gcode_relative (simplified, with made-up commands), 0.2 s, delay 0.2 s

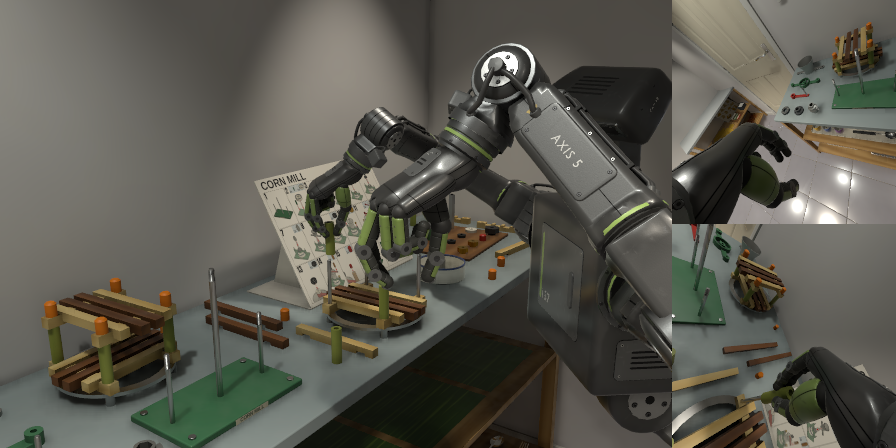R 447 -292 196, 0 -13 -99, 100 -1 0, 8, tips 15 33 124, 24 53 125, 7 59 126, -10 43 56, -22 42 51. L 386 288 308, -1 1 -100, -100 -10 1, 33, tips 15 -23 125, 24 -71 125, 6 -71 125, -10 -40 66, -22 -39 59. Base. Camera 493 958 545, -5 -96 -26, -100 5 -2

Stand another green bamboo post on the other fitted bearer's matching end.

T1 G91 G1 X0.5 Y2.7 Z-5.8 A-1.3 B-1.3 C0.0 S0.0
T2 G91 G1 X0.0 Y0.0 Z0.0 A0.0 B0.0 C0.0 S33.0
